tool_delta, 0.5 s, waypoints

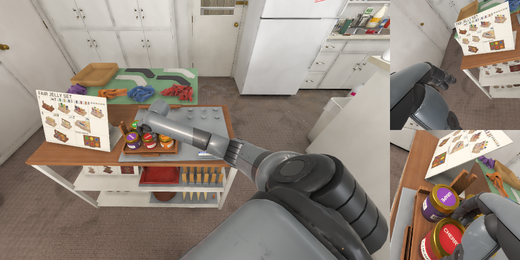R -241 570 511, 1 100 0, -87 1 50, 65, tips 17 6 123, 27 88 125, 6 88 125, -13 40 67. L -554 247 -20, 0 100 0, 57 0 -82, 96, tips 17 13 122, 29 -106 123, 6 -107 125, -18 -107 121. Base. Head -35 46. Camera 692, 0 72 69, 100 0 0

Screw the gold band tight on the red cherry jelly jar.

R502499508500501556481t502533495i499483499m500484497r500500495 L500501500 B500500500 E500500
